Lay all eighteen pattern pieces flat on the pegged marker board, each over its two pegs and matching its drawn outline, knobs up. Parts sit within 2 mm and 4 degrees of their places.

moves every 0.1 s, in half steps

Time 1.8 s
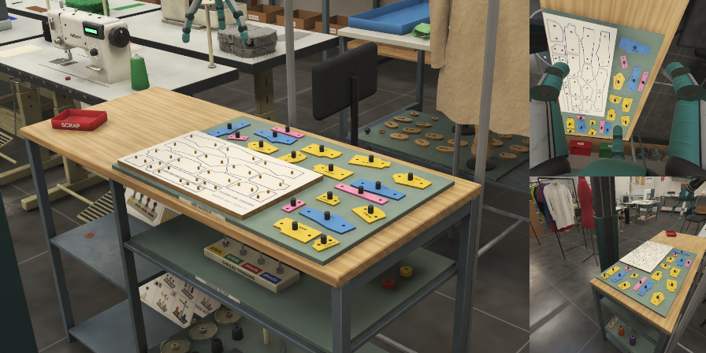C525 R464598696500600500591500542148t500416653i573542653m427542653e442520653

hold
R503504499500502500500t500506500i495497500m505497500
R508508497501506498500t500512500i490494500m510494500
R509508495t500511500i490494500m510494500
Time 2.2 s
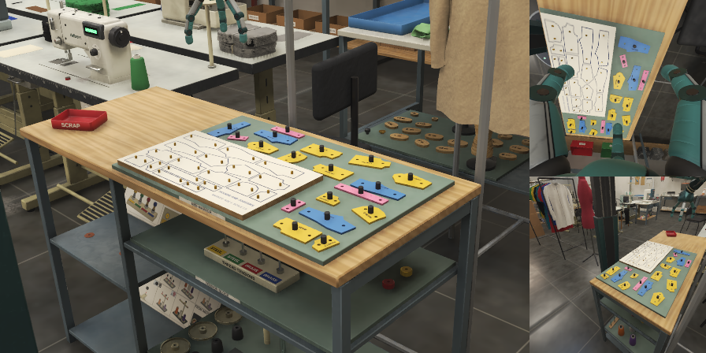C525 R465599695501600500592499540133t500425653i565537653m435537653e443521652

Rt500508500i491495500m509495500
R503502499t500506500i491495500m509495500
Rt500505500i491495500m509495500
Rt500506500i491495500m509495500
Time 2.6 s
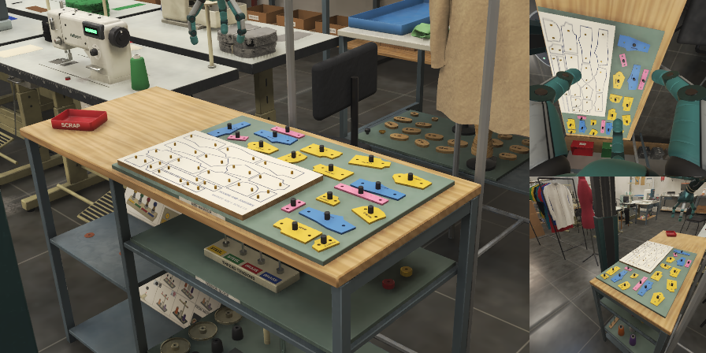C525 R465600695501600500592499540111t500433653i554531653m446531653e443522652

Rt500507500i491495500m509495500
Rt500508500i490494500m510494500
R503502499500502500500t500508500i490494500m510494500
R508508497501506498500t500508500i490494500m510494500
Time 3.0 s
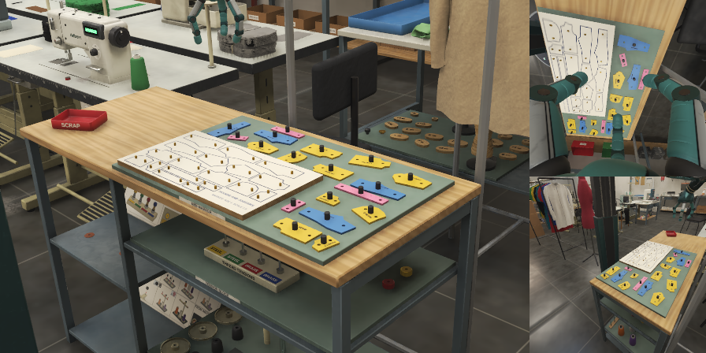C525 R466600695501600500592499539086t500443653i542524653m458524653e443522652

R519518491500512496500t500508500i490494500m510494500
R530528485500518496500t500508500i489494500m511494500
R540542478500526494500t500510500i489494500m511494500e515560476
R549552471501534492500t500512500i489493500m511493500e517568466
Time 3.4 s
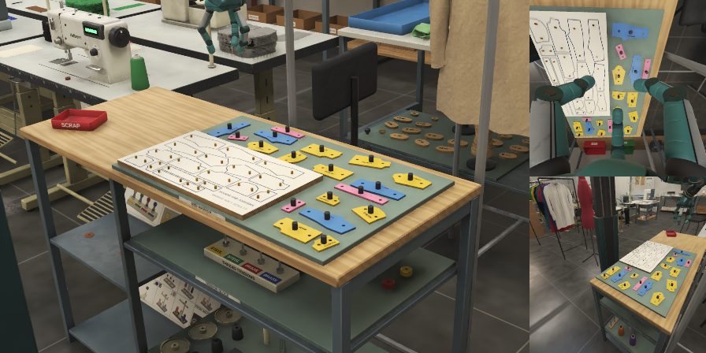C525 R473607691505600500597495524059t500455653i530517653m470517653e445529648

R556560461499540491500t500512500i489493500m511493500e513568458
R556564450500546489500t500513499i490494499m510494499e515578450
R556568439502550490500t500513499i494497499m506497499e510588441
R551572430501554492500t500513500i496498500m504498500
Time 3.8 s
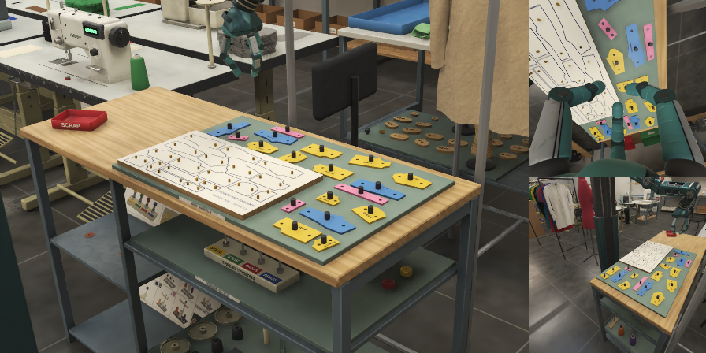C525 R485621679511599497599488489032t500471652i519511652m481511652e448545638

R543574418501560492500t500504500i497498499m503498499
R535570413503562493500t500509496i484491493m516491493
R523566405502564494500t500504500i499500500m501500500
R512560405503564497500t500508497i493496496m507496496
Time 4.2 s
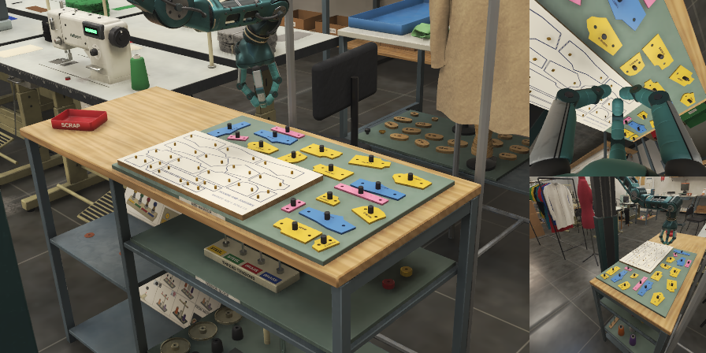C525 R491636660512599492582485445015t500480651i512507650m488507650e445565621

R499554404504564500500t500496502i507504503m493504503
R487546408506562500500t500499502
R477538415506560500500
R470530422507558503500
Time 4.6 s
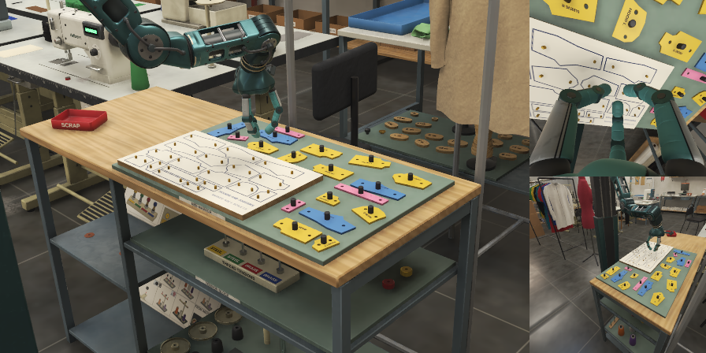C525 R488646641508599492549489413023t500480653i517510652m483510652e434580605

R467520430507552503500
R463514439507546503500
R463510450507542505500
R467506460507536505500
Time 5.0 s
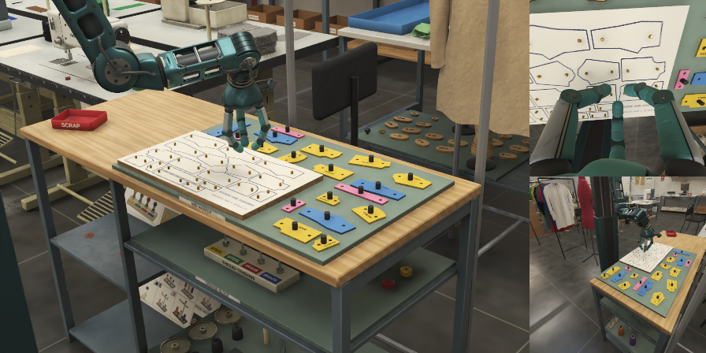C525 R480648628502600497517496402023t500480653i517510652m483510652e420589594

R472502469507528503500
R477500477506522502500
R486500487503514503500
R493500495501508503500
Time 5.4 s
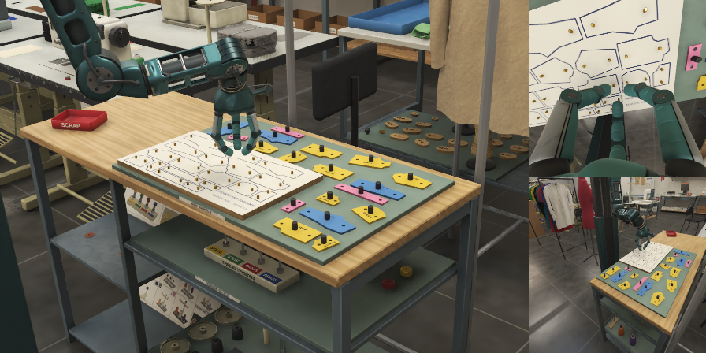C525 R475648624500600500503500400023t500480653i517510652m483510652e412591590

R499500497500502500500
hold
R500500500
hold
E501496
E505482
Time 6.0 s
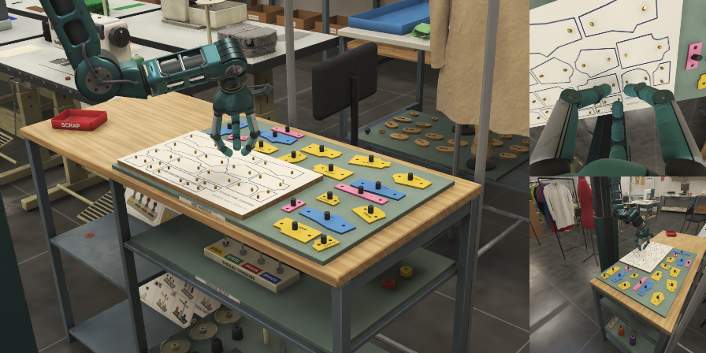C525 R475648624500600500502500400023t500480653i517510652m483510652e412591590

E509466
E511462
hold
hold
